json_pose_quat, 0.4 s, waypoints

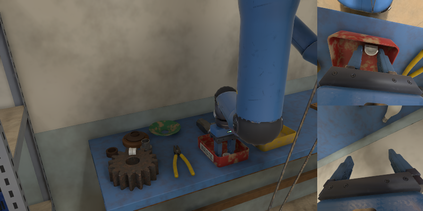R 615 -216 271, 42 0 -91, 24 96 11, 94. L 358 105 20, 0 0 -100, 2 100 0, 41. Base. Camera -359 586 595, 87 -30 -40, -35 -93 -7
{"right": {"position": [0.615, -0.216, 0.271], "rotation": [0.214, 0.130, 0.968, 0.030], "gripper": 0.094}, "left": {"position": [0.358, 0.105, 0.020], "rotation": [0.000, -0.009, -1.000, -0.001], "gripper": 0.041}, "base": [0.000, 0.000, 0.000]}

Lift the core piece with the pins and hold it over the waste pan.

{"right": {"position": [0.615, -0.216, 0.270]}, "left": {"position": [0.358, 0.105, 0.063], "rotation": [0.001, -0.005, -1.000, -0.002]}, "base": [0.000, 0.000, -0.001]}
